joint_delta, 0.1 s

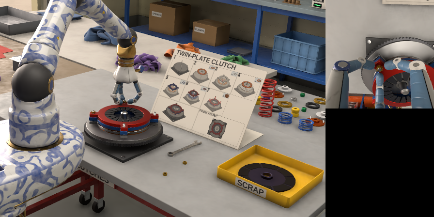R joints -34 49 -27 86 27 52 114, 568 147 102, -1 0 -100, -45 -89 1, 25, tips 0 -21 132, 17 10 132, -18 10 132. Torso joints 594. Base. Camera -734 -1134 822, 71 60 -37, 66 -75 6

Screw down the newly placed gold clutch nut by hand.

R502469497515484510473499t500501500i500500500m500500501
